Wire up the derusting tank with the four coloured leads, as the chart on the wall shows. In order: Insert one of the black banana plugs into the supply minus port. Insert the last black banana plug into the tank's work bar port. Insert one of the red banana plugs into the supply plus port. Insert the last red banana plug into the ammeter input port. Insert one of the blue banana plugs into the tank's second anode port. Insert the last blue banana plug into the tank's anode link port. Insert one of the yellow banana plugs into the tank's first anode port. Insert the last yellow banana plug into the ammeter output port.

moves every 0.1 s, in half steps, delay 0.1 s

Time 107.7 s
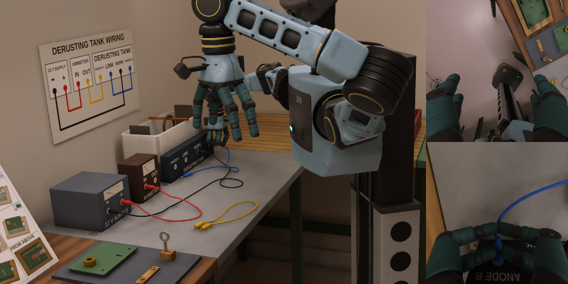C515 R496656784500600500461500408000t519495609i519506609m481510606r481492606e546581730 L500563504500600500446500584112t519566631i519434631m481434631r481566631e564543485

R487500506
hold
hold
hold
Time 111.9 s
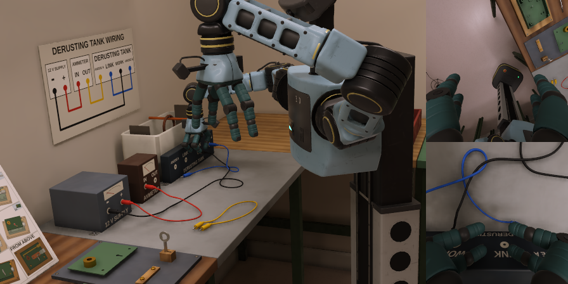C515 R477646740500600501458501409029t519477609i519522609m481523609r481477609e553581730 L499563504500600500446501584112t519566631i519434631m481434631r481566631e564543485

hold
hold
hold
R503514503t500505500i500495500m500495500r500505500
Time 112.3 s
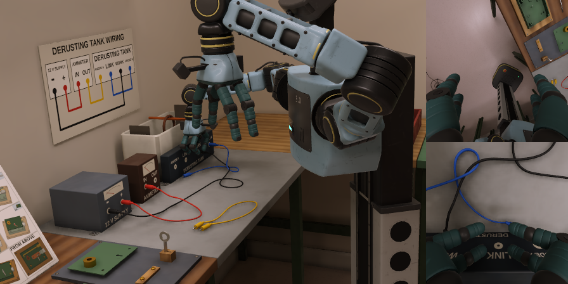C515 R476647739500600500457500410029t519477609i519522609m481523609r481477609e551581730 L500562505500600500446501584112t519566631i519434631m481434631r481566631e564543485

R505528506
R506538510t500505500i500495500m500495500r500505500
R505540512t500505500i500495500m500495500r500505500
R506540510501500502500t500505500i500495500m500495500r500505500
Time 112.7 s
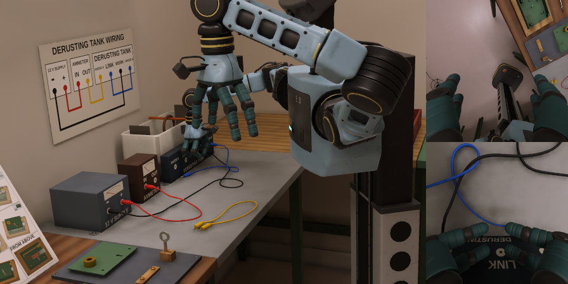C515 R476652740501600500457500410019t519482609i519517609m481518609r481482609e551581730 L500563504500600500446500584112t519566631i519434631m481434631r481566631e564543485

R506540510t500505500i500495500m500495500r500505500
R506536508t500505500i500495500m500495500r500505500
R505534506t500505500i500495500m500495500r500505500
R504530505t500505500i500495500m500495500r500505500
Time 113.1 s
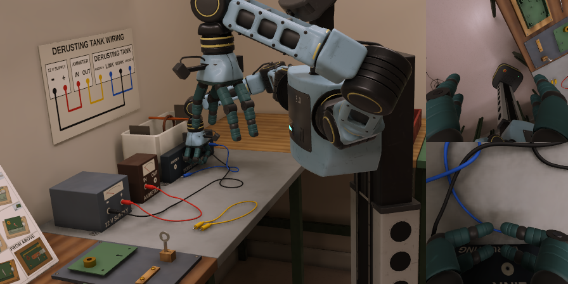C515 R477659742500600500457500410006t519489609i519512609m481512609r481488609e549581730 L500563504500600500446500584112t519566631i519434631m481434631r481566631e564543485

R503528503t500505500i500495500m500495500r500505500
R501528502t500505499i500495500m500495500r500505500
R503526500t500502498i500497498m500497498r500503498
R509516495t500505496i500493495m500494495r500507495e504506499
